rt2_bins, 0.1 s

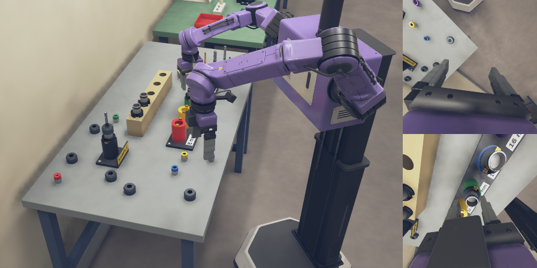R 352 -444 148, 0 0 -100, -100 -8 0, 48. L 513 156 321, 0 0 -100, 0 100 0, 94. Base. Camera 869 1127 1125, -27 -75 -60, -94 33 1

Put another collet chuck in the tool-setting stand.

0 147 125 132 128 128 161 118 128 128 128 128 128 128 0 128 128 128
